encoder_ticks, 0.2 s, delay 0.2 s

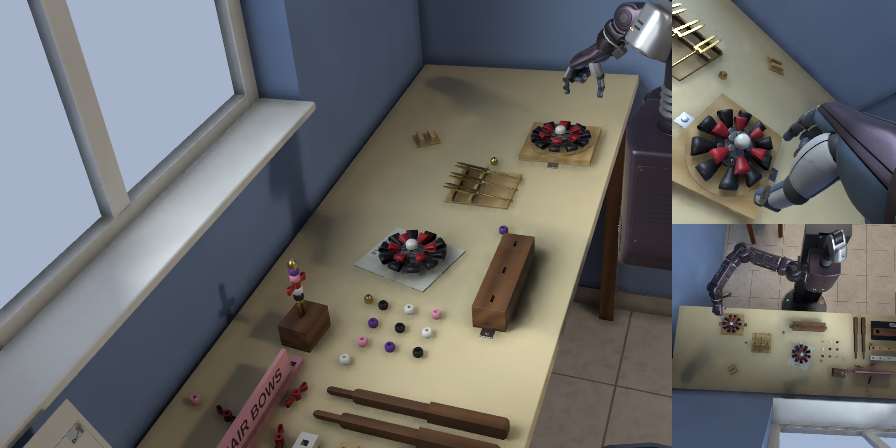R joints 84 113 -88 85 109 -53 -28, 293 -603 133, 0 0 -100, 100 -9 0, 41, tips 13 3 105, 12 76 105, 5 37 62, -8 34 55, -18 33 50. Torso joints 625. Base. Camera -8 1183 1021, 40 -73 -55, -91 -40 -13
3008,3329,1046,3016,3286,1441,1725,41,13,3,105,12,76,105,5,37,62,-8,34,55,-18,33,50,625,0,0,2048

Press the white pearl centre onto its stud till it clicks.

3008,3326,1043,3014,3286,1444,1725,41,13,3,105,12,76,105,5,37,62,-8,34,55,-18,33,49,625,0,0,2048
